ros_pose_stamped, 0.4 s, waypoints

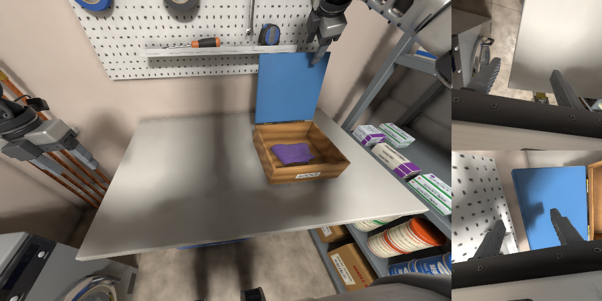R 650 -376 331, 50 -25 -83, -85 2 -52, 72. L 407 331 151, 0 -10 -100, 0 -100 10, 80. Base. Head -8 46. Camera 120 -12 451, 69 -10 -72, -14 -99 0
right_pose: {position: {x: 0.6504, y: -0.3763, z: 0.3308}, orientation: {x: -0.643, y: 0.707, z: -0.274, w: 0.105}}
right_gripper: {position: 0.0718}
left_pose: {position: {x: 0.4072, y: 0.3306, z: 0.1511}, orientation: {x: 0.999, y: -0.002, z: -0.002, w: 0.050}}
left_gripper: {position: 0.0795}
base: {forward: 0.0000, left: 0.0000, turn_left: 0.000}
head: {pan: -0.145, tilt: 0.798}

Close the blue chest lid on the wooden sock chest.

right_pose: {position: {x: 0.6611, y: -0.3899, z: 0.3045}, orientation: {x: -0.643, y: 0.707, z: -0.274, w: 0.106}}
right_gripper: {position: 0.0468}
base: {forward: 0.0000, left: -0.0001, turn_left: 0.000}
head: {pan: -0.146, tilt: 0.795}
